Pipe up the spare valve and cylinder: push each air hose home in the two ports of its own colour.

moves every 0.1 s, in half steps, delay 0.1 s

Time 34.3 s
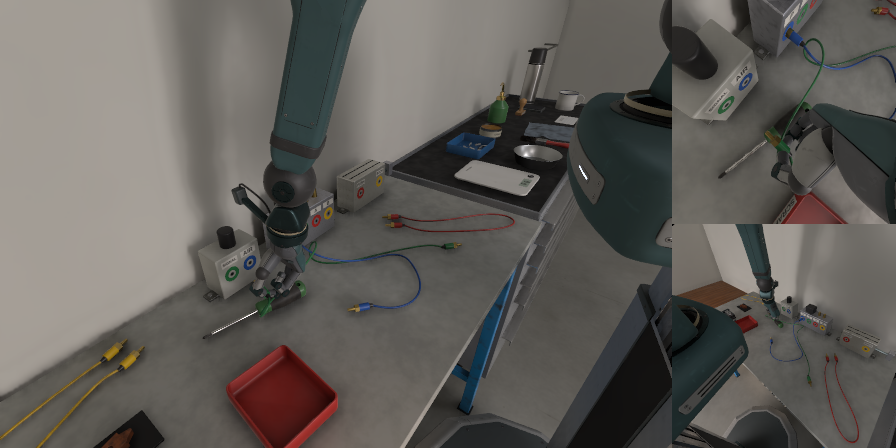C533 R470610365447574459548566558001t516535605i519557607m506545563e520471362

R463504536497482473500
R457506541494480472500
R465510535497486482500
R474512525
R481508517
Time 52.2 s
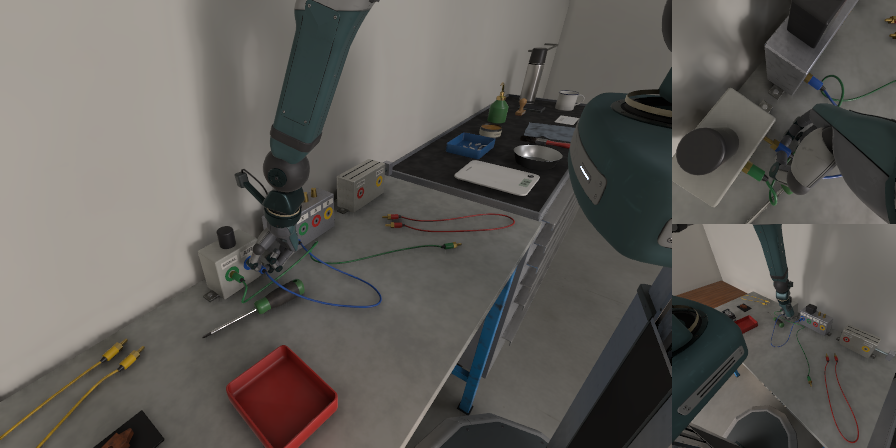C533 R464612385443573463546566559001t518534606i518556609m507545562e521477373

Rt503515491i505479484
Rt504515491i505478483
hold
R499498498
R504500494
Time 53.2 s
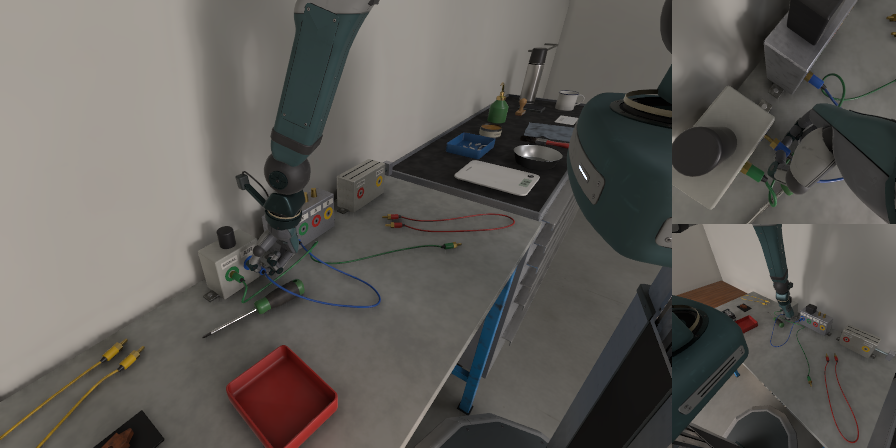C533 R464614385443573463546566559002t519534606i518556609m507546561e521478373

R492498506t500506496i503486490m500499501
R492498506t501508495i504483489
Rt501510494i504482487
Rt502513493i505480486m500500501
Rt502515492i505478484
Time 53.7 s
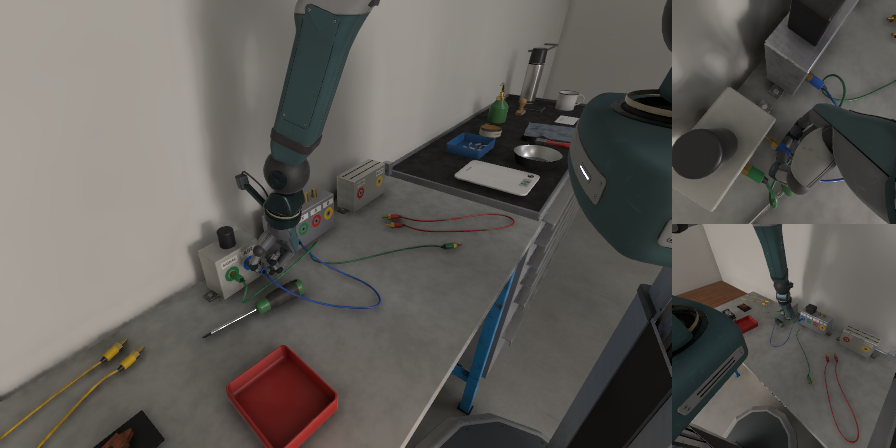C533 R464614386443573463546566559001t518534605i518556609m507545562e521478374

R494498502t502515491i505478483
R504498494
R518496481
R539490464498498496500t502514492i505479485
R553482451498498494500t501510494i504482488m500500499
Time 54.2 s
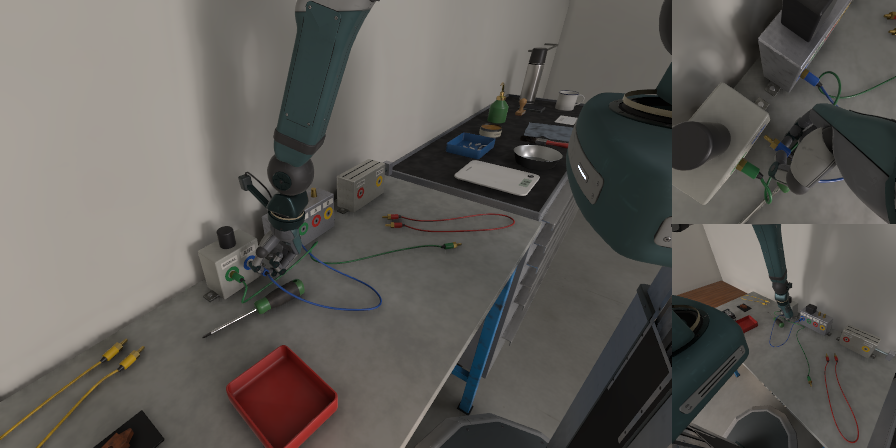C533 R468613382443573462546566559001t519534606i519555609m507545563e521475372

R551480452497498493500t500510495i503484491m500501498
R542484460497498493500m500501499
R525490476t500512493i504482488
Rt500509495i503485491
Rt500508496m500499501
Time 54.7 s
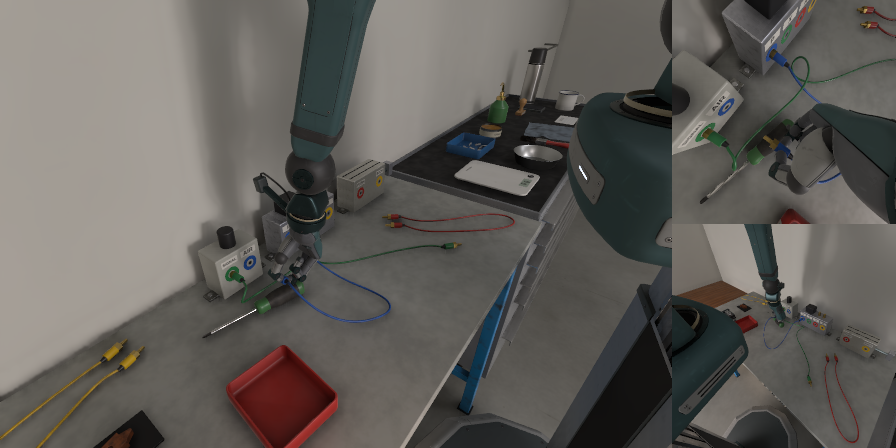C533 R477609373447575460548565558002t519534606i518556610m507546561e523468368

hold
R496502502
R485502515502498504500
R471504530503498507500
R462508538504496509500
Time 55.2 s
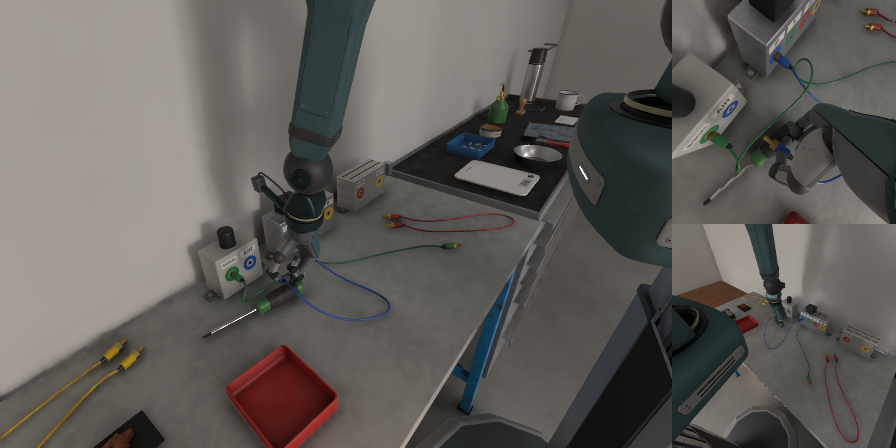C533 R474610377445574461546566559002t518533606i518556610m507545562e522470369

R460510539504496509500
R468510531503498507500
R475510524
R482510519
R485506515500500500500
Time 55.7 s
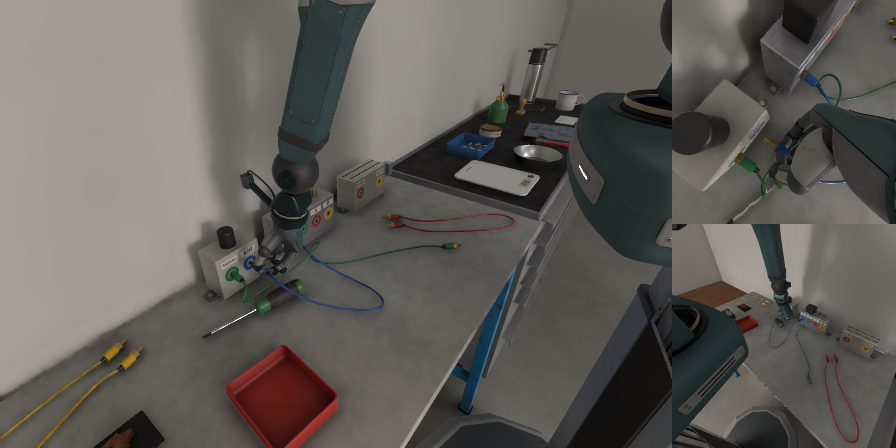C533 R465612384443572461542566562002t518533606i518556610m507545562e521476373

R486502513
R488502512
hold
hold
Rt502511494i504483490
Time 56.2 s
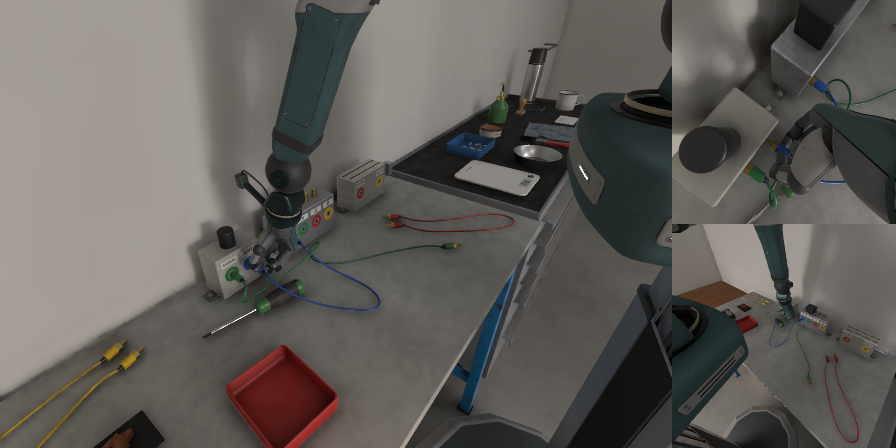C533 R463613386443572462542566562002t518534606i518556610m507545562e521478374

Rt502513492i504481488
R496498502t502517489i505478484
R493498503500500500500t503524484i507473477m500500501
R488498507t504526481i508471473
R485496511
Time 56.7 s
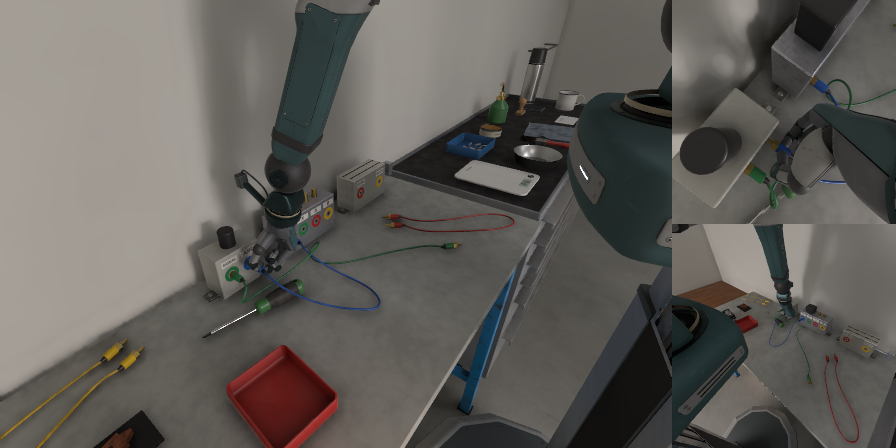C533 R463613387443572462542566562001t517535605i518556610m507545563e521478374

R484496509
R488496507t505525482i508470473
hold
hold
R491498504t504519488i506475481
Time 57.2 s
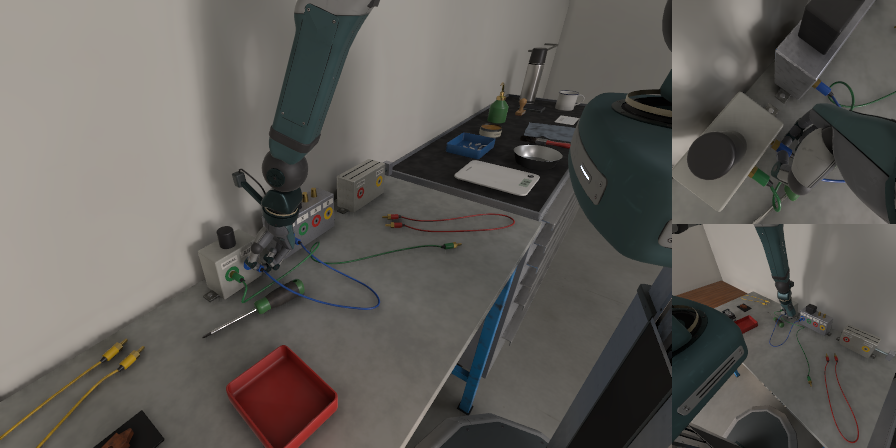C533 R462613387443573462543566562000t516535606i518556610m507545563e521478374

R493498503t501507496i502490495
R494498502t500499500i500501500
R498500501t500497500i500502500
R505500496498498494500t501495500i500504499
R511498491496498486500t501493501i499506497m500499505
R514496487495498483500t501495500m500498507
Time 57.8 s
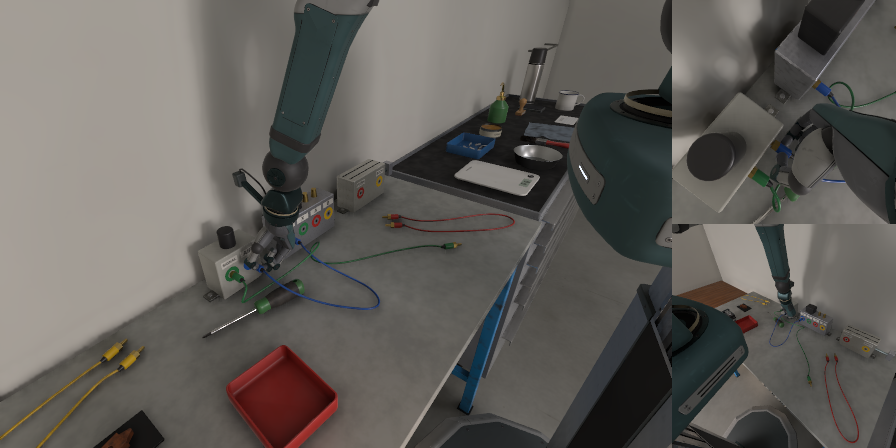C533 R463613387445574461544565562007t516531606i518560610m507545563e521478374

R514494487494498481500t501501500i500502498m500499507
R509496492i500499500m500500506
R503500497498498496500
Rt500502500i500499500
hold
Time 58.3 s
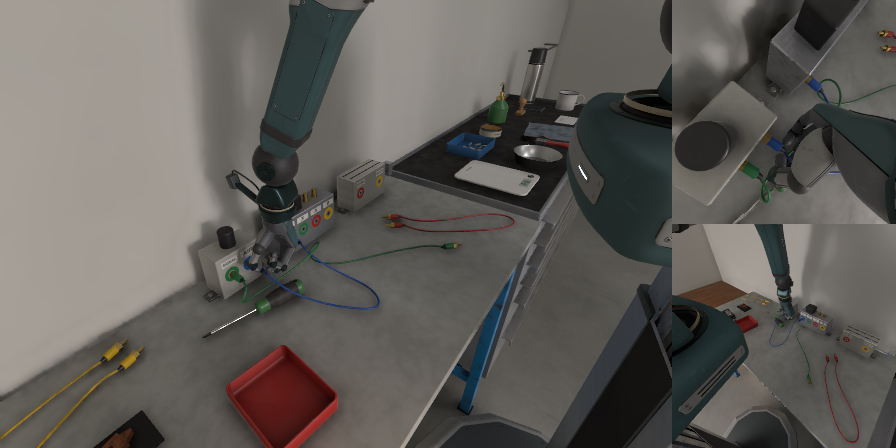C533 R465612385453578458549563560008t518530606i518563608m507543573e521478373

Rt500504500i501494499m500500501
Ri501495500
R501500502t500503500i501495500
Rt500502500i500495500
Rt500502500i500495500
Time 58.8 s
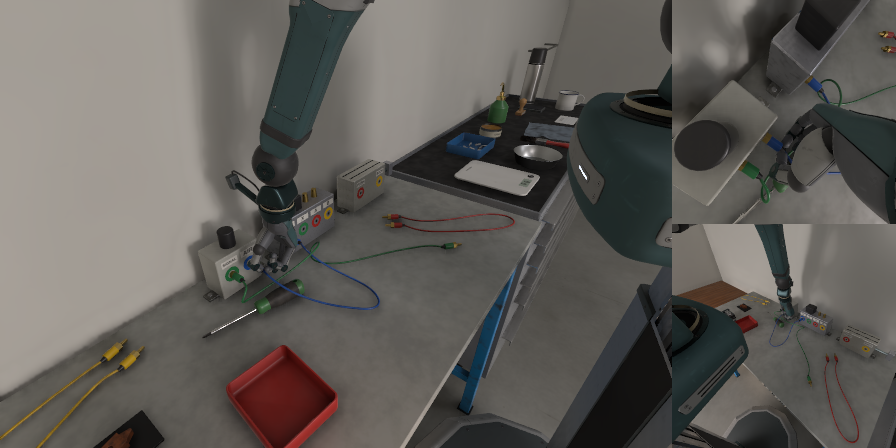C533 R466612385453578458549563560000t518535606i519557608m507543574e521478374

Rt500502500i500500499
R498498501t501503498i501495497
R494498502t502515490i503485489m500500497
R493496505t504523482i506477482
R488496507t504526480i506475479m500500497
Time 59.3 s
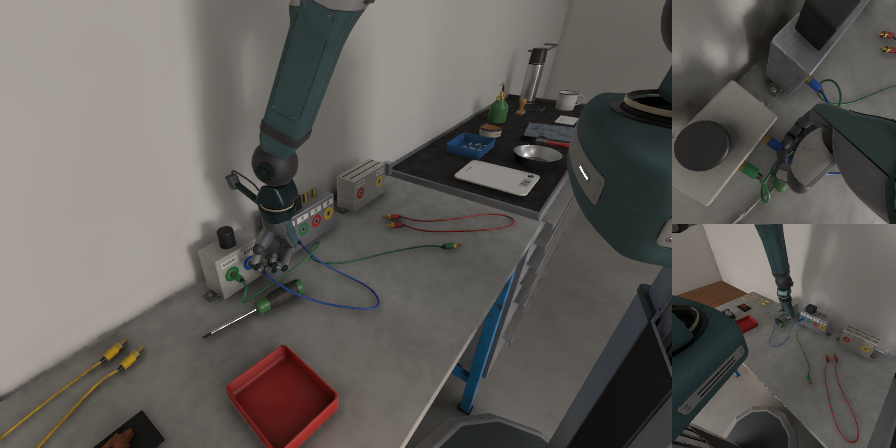C533 R466612385454578457550562560000t518536606i519556608m507543572e521478374

R483494512t504527479i506474478m500500497
R480494515t505528478i507473477m500500497
R477494518m500500497
R480496515t504528477i507472475m500500497
R477494517
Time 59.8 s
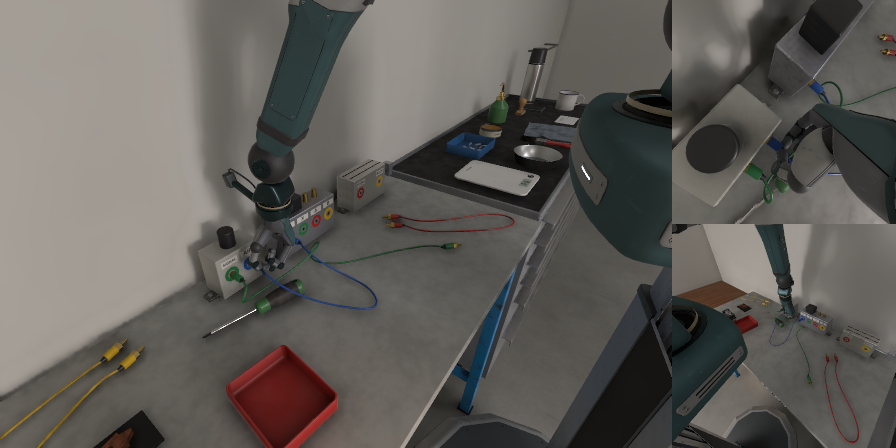C533 R464612385454578457550562560000t518537607i518556609m507544567e521479374

Ri508471475m500500497
hold
R486498513t505528476i508470474m500501498
R493502505
R500504500
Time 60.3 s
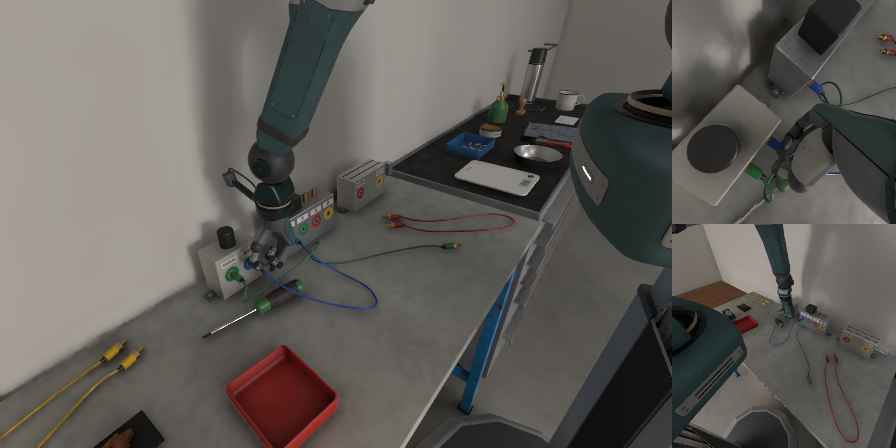C533 R464612385454578458550562560000t518538607i518556609m507544564e521478374

R506506498t505529475m500501499
R506506498
R504500498
hold
hold
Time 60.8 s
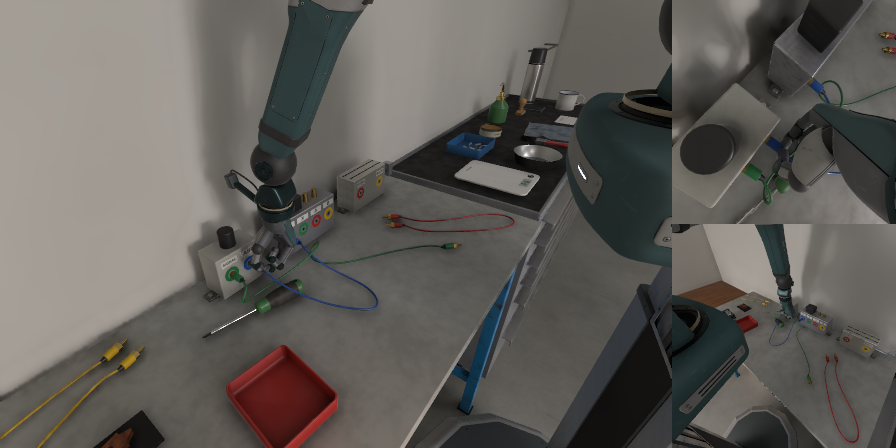C533 R465612385453578458549563560000t517539607i519553609m507545563e521478374

hold
Rt505526479i507475478
Rt503515490i503487489m499500503
Rt501499498i500503498m500497507
Rt500492501i499510499m500498510
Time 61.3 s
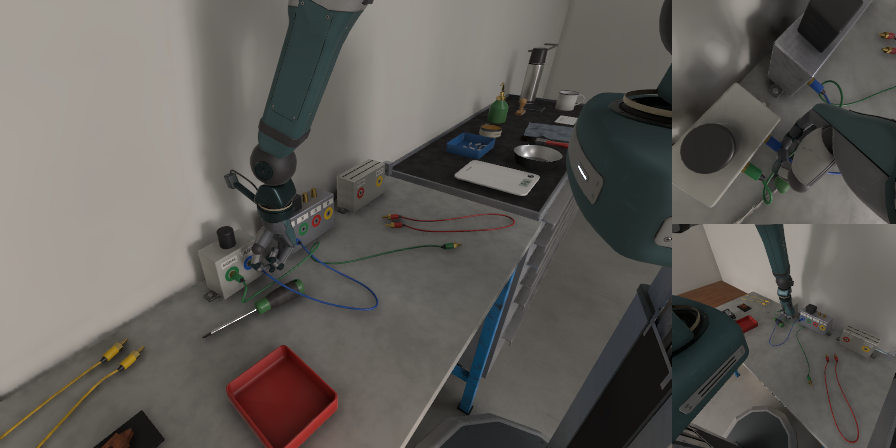C533 R465612385454578457549563560000t518539606i519554608m506544566e521478374

Rt500490502i499510500
R502500499t499491501
Rt500497499i500502500m500501502
Rt500501499
Ri500499500
hold
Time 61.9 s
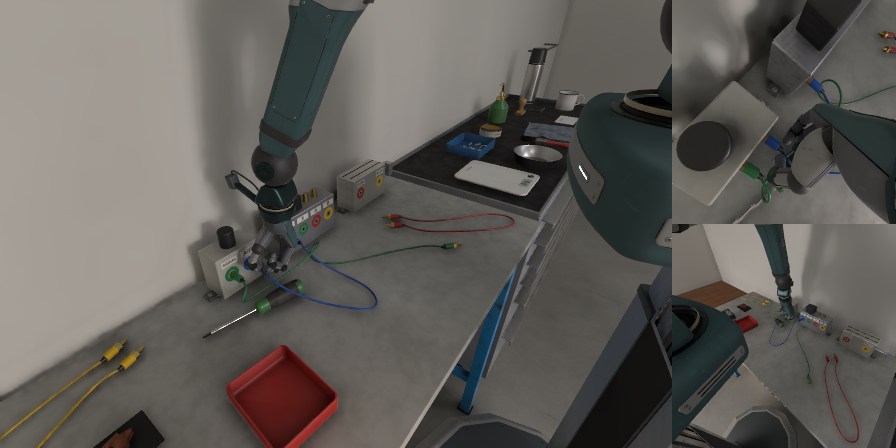C533 R465612385453578458549563560008t518531607i518563608m507544574e521478374

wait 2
R511480510500504500500t500498500i500502500
R526458519499506498500
R554446518498512496500
R576446511497518493500
R591464515494530485500
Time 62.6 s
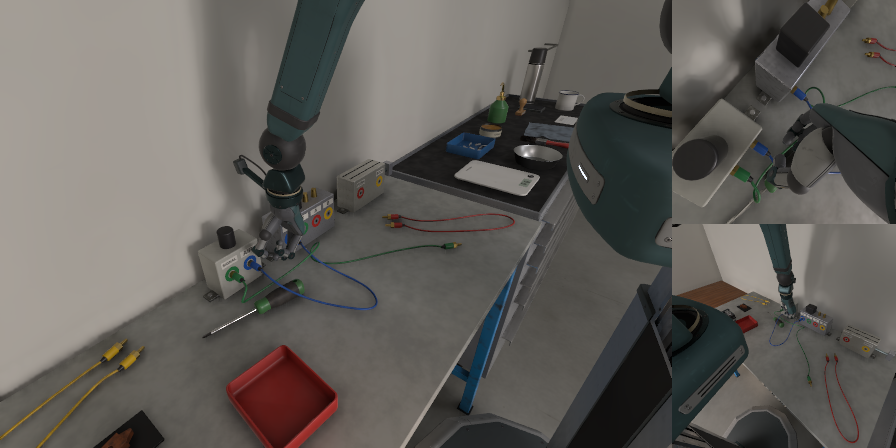C533 R473603388452578460555562556010t518529607i518565608m507544574e527465376

R597486523491540480500
R599498527490544476500
R601500528492546475500
R601498528492548475500
R599498527493550475500
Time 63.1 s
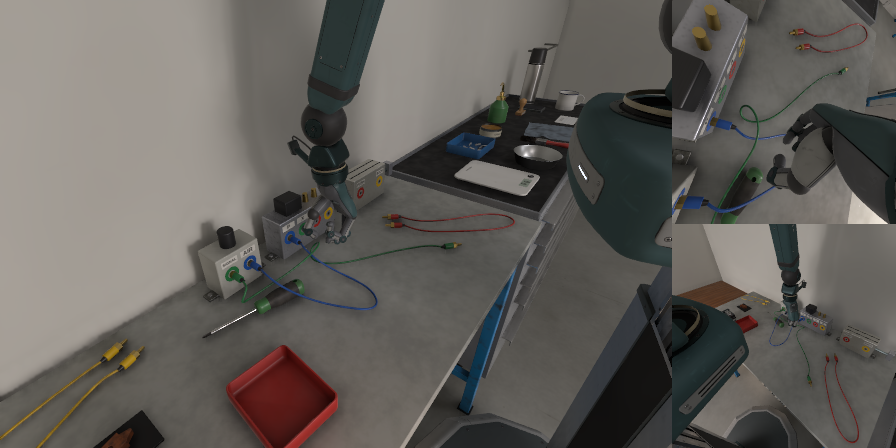C533 R500600395454585473581552525011t518529607i518565608m507544574e534459384

R596500526493550475500
R594500525493550475500
R592500526493550475500
R591502524493550475500
R588506523493548475500
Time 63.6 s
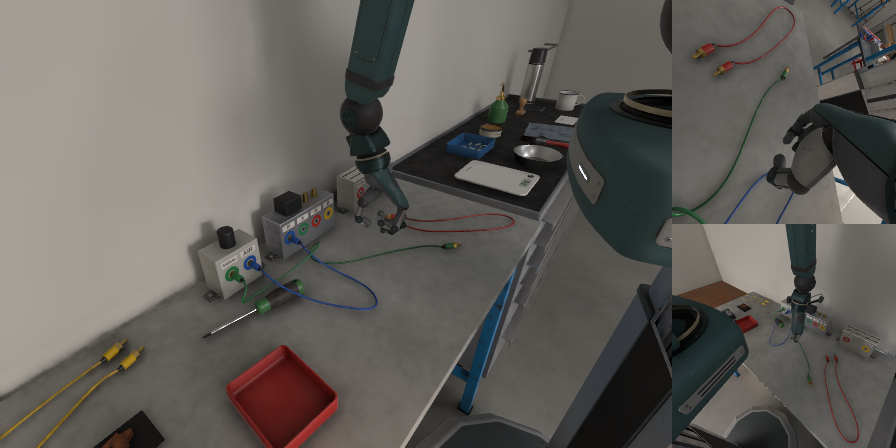C533 R527600404465593487593532481011t518529607i518565608m507544574e542458396

R584510523493550475500
R582520523493550475500
R579530522493548475500
R577540521493546475500
R570546522494544476500
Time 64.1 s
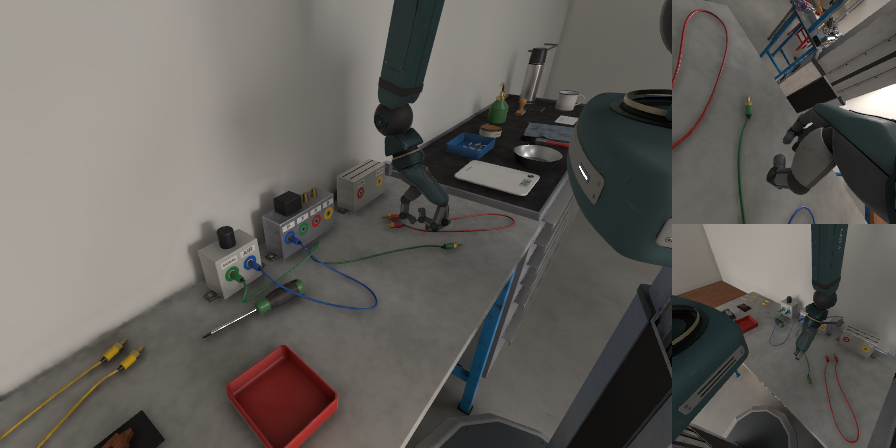C533 R551606411483598493579509439011t518529607i518565608m507544574e552468411

R555540517494536481500
R540530511496526486500
R519516505499514492500
hold
R497500499
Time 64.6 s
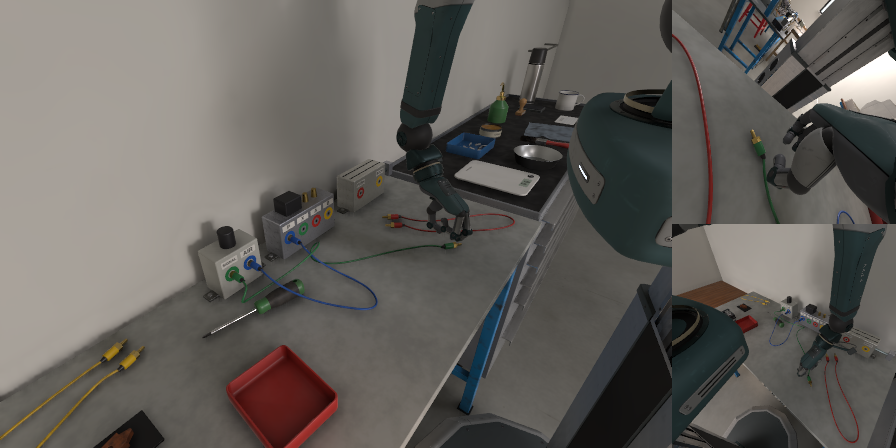C533 R563613415494599491561497421011t518529607i518565608m507544574e558477419

hold
R501502502
R507516506501504502500
R515530509500506500500
R514534507500506500500
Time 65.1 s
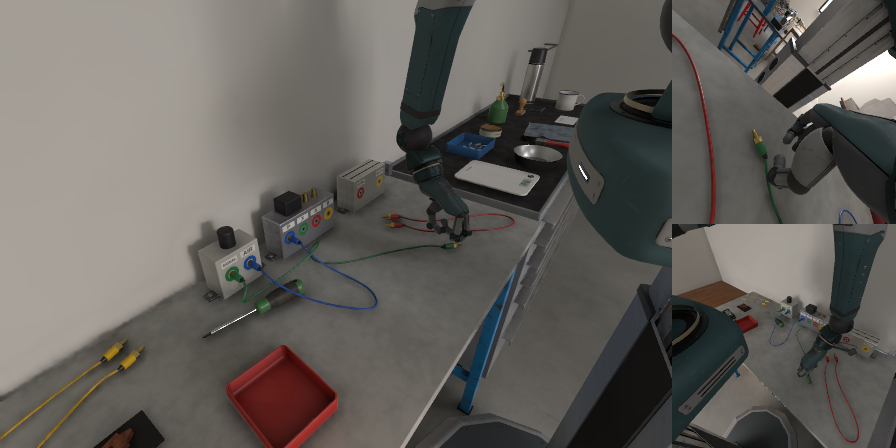C533 R564616415494599492560497420011t518529607i518565608m507544574e559480421

R509534505
R503532503502502499500
R501526502
R500516500
hold
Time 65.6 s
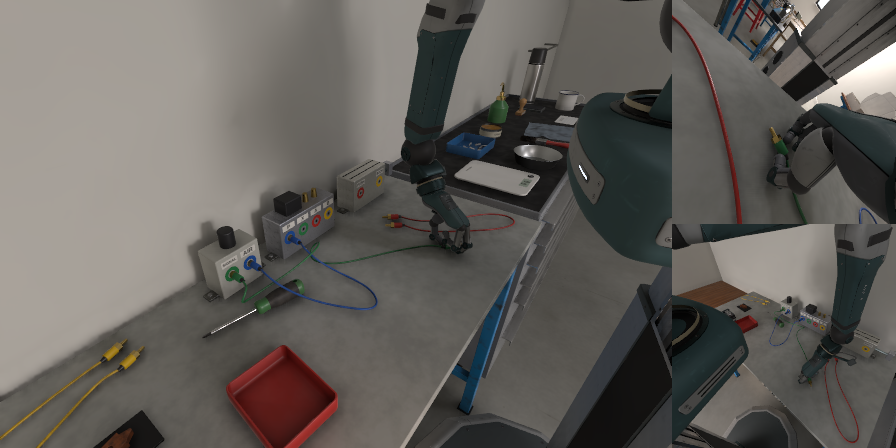C533 R566624416494600492558497418010t518529606i518565607m507544574e559486423

Ri499500500
hold
Rt500505501i500496501
hold
Rt500504500i500496500
Ri500495500
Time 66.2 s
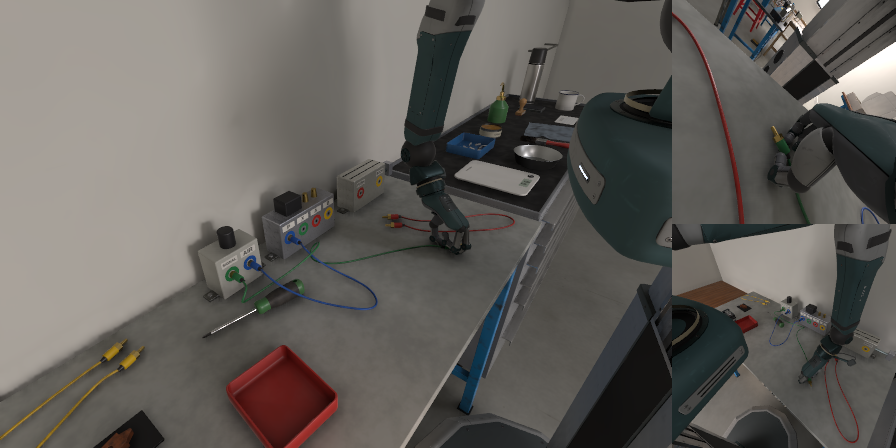C533 R565624416494600492558497418005t518533606i518562608m507544574e559486423

Rt500498500i500499500
Rt500499499i500499499m500500499
Rt500502499i500498499m500500497
Rt501504499i501496499
Rt501503499m500500497
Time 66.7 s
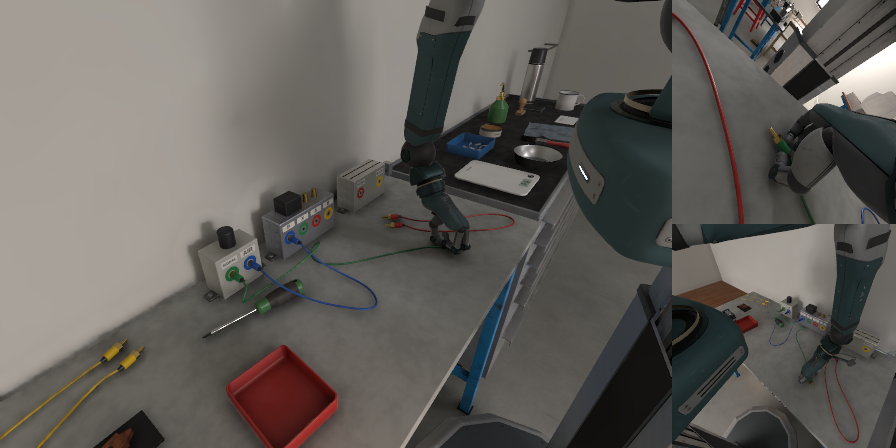C533 R565624416494600492558497418004t517533605i518560607m507544572e559487423

Rt501504499i501495499m500500497
Rt501505499m500500497
Rm500500497
Rm500500497
Ri501495498m500500497
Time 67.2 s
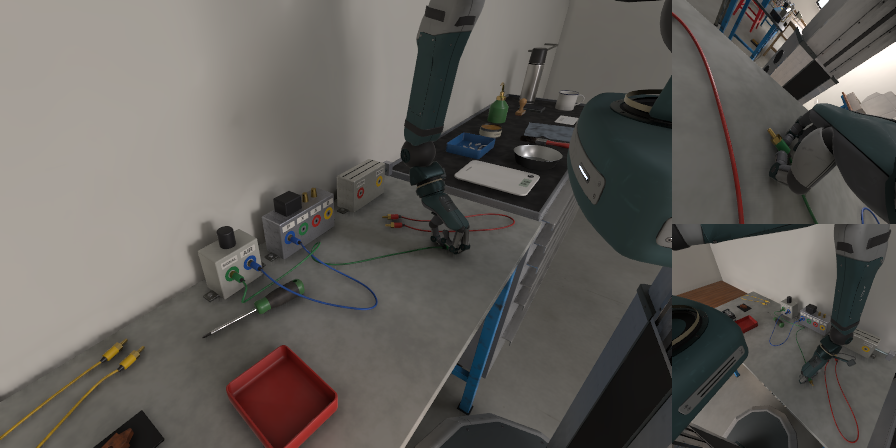C533 R565624416494600492558497418002t518534606i519559607m507544568e559486423

hold
Rt501505498m500500497
hold
hold
R500478500501498502500t501510495i501490495
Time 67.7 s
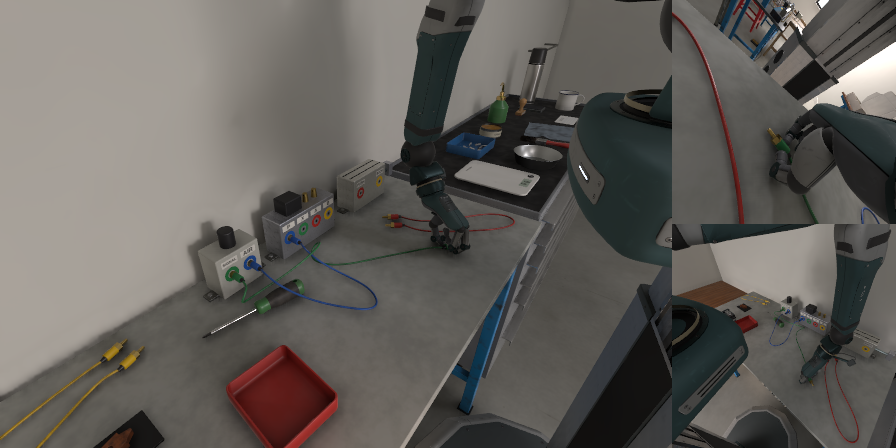C533 R565624416494600492558497418002t518534606i519559607m507544564e559486423

R496454500502496504500t502517490i503484491m500500501
R479434496502484510500t503521487i504481488m500501500
R461424491505470517500
R449426487508460525500
R444436487507454527500m500500499
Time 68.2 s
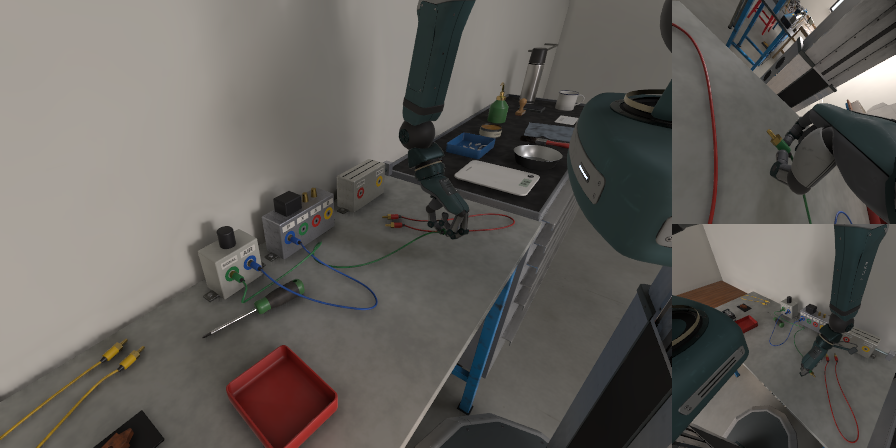C533 R559609415485599494570506429001t518535605i519557606m507545564e556467414

R440452487508450529500
R436468488508448529500
R434482489508448529500
R434490489510446528500
R432496490510446528500
